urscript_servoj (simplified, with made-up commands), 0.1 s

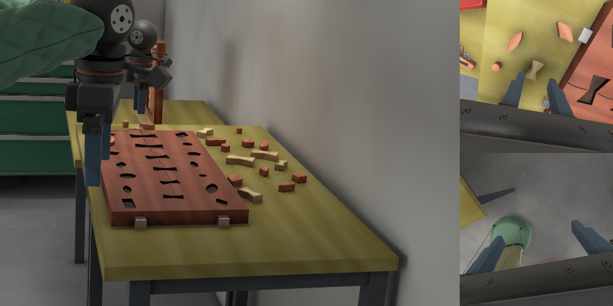R joints 98 88 -79 132 -77 104 -135, 493 -464 234, 0 0 -100, 0 -100 0, 110. L joints 94 102 -99 120 87 -86 36, 485 660 47, 0 0 -100, 31 -95 0, 38. Torso joints 626. Base. Camera 605 -1499 568, 7 96 -28, 100 -5 8
right: servoj([1.7125, 1.5392, -1.3827, 2.3014, -1.3472, 1.8072, -2.3520])
right: rq_move(0)
left: servoj([1.6443, 1.7779, -1.7243, 2.0901, 1.5189, -1.5047, 0.6318])
left: rq_move(167)
set_torso([0.626])
set_base([0.000, 0.000, 0.0000])

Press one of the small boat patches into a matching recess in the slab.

left: servoj([1.6336, 1.7742, -1.7160, 2.0302, 1.5169, -1.4979, 0.4115])
set_base([0.000, 0.000, -0.0001])
